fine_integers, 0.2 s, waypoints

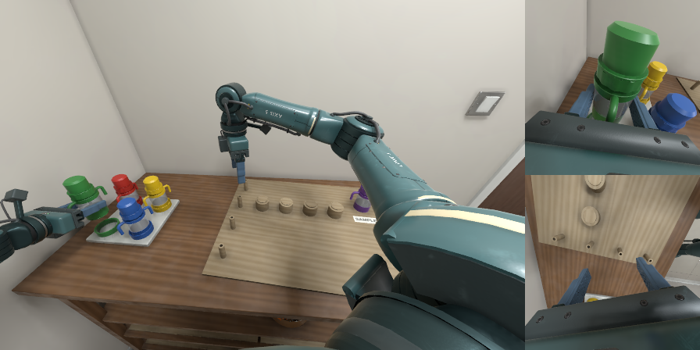R 515 -246 1052, 0 0 -100, -96 28 0, 80. L 738 158 961, 73 -61 -31, -64 -77 -1, 57. Base. Head -35 34. Camera 102 -50 1340, 68 -47 -56, -57 -82 0
51464,-24593,105158,-18860,25067,23,7984,73760,15832,96111,21222,-7794,15526,5698,0,0,0,-6070,5916

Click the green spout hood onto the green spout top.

51482,-24599,105147,-18841,25152,60,7984,74010,16434,92404,21142,-7880,15523,4756,-14,-17,0,-5909,5957
